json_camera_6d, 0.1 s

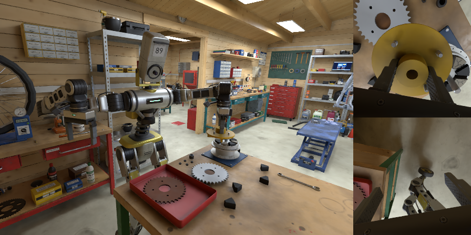R -383 88 745, -3 97 25, -94 -11 31, 110. L 227 62 944, -3 97 26, 12 -25 96, 50. Base. Camera 500, 3 -97 -26
{"right": {"position": [-0.383, 0.088, 0.745], "rotation": [-0.329, 0.227, -0.917, -0.944, -0.109, 0.311], "gripper": 0.110}, "left": {"position": [0.227, 0.062, 0.944], "rotation": [-0.993, -0.057, 0.108, 0.119, -0.254, 0.960], "gripper": 0.050}, "base": [0.000, 0.000, 0.000]}

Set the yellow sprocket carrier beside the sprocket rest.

{"right": {"position": [-0.383, 0.088, 0.745], "rotation": [-0.329, 0.227, -0.917, -0.944, -0.108, 0.312], "gripper": 0.110}, "left": {"position": [0.201, 0.094, 0.910], "rotation": [-0.986, -0.068, 0.150, 0.162, -0.253, 0.954], "gripper": 0.040}, "base": [0.000, 0.000, 0.000]}
